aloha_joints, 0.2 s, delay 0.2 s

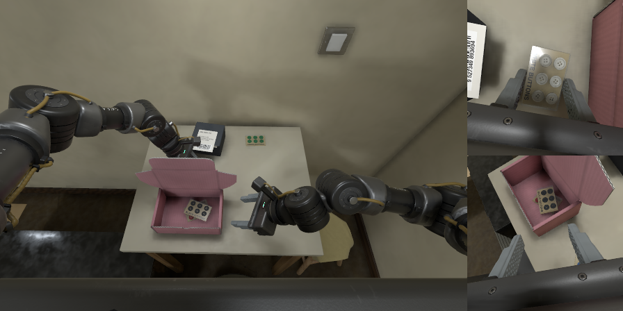R joints 39 35 -78 128 -40 -45 69, 346 -21 173, 24 64 -73, 93 -36 0, 64. L joints 73 19 -121 64 -36 18 39, 553 145 53, -8 -38 -92, -98 22 0, 53. Torso joints 904. Base. Head 0 56. Camera 121 -1 787, 56 0 -83, 0 -100 0
[1.277, 0.324, -2.109, 1.115, -0.636, 0.313, 0.689, 0.49, 0.686, 0.603, -1.366, 2.229, -0.706, -0.783, 1.208, 0.59, 0.904, 0.000, 0.000, 0.000, 0.000, 0.980]

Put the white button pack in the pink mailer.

[1.241, 0.567, -2.007, 1.114, -0.581, 0.445, 0.694, 0.45, 0.686, 0.604, -1.366, 2.229, -0.706, -0.783, 1.208, 0.59, 0.904, 0.000, 0.000, 0.000, 0.000, 0.979]
